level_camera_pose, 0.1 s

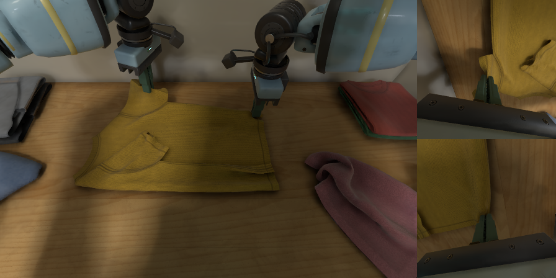R 125 359 374, 0 100 4, 2 -4 100, 2. L -158 321 425, -7 100 2, -30 0 -95, 3. Base. Head 0 52. Camera 396, 0 79 62, 100 0 0
R531590344500600504502496600002 L460580356493600502470500405003 B500500500 E500500

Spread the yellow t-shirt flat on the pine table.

R532588342500600506502494600000 L461576351490599502479500402000
